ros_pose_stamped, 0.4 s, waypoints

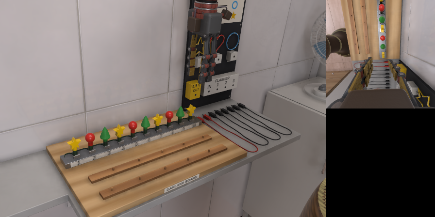R 644 81 206, 1 1 -100, 98 22 1, 52. Camera -124 525 518, 82 -36 -45, -38 -92 5
pose: {position: {x: 0.6444, y: 0.0807, z: 0.2062}, orientation: {x: 0.626, y: 0.780, z: 0.006, w: 0.001}}
gripper: {position: 0.0525}

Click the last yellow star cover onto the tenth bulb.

pose: {position: {x: 0.6434, y: 0.0805, z: 0.2091}, orientation: {x: 0.626, y: 0.780, z: 0.003, w: -0.002}}
gripper: {position: 0.0695}
